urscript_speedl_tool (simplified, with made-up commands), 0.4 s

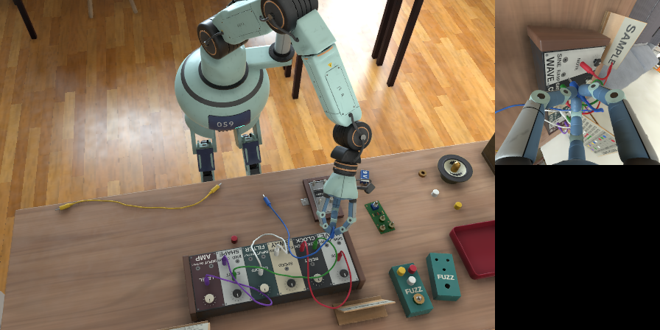R 233 1074 590, -15 73 -67, -15 -69 -71, 5, tips 0 -9 144, 11 4 145, -10 3 145. Base. Camera 1199, 1 80 60, 100 -1 0

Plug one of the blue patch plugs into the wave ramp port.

speedl(in_tool([0.001, -0.012, 0.012, 0.00, 0.00, 0.00]), a=5)
rq_move(255)
set_thumb([0.000, 0.000, 0.000])
set_index([0.000, 0.000, 0.000])
set_middle([0.000, 0.000, 0.000])
set_base([0.000, 0.000, 0.000])
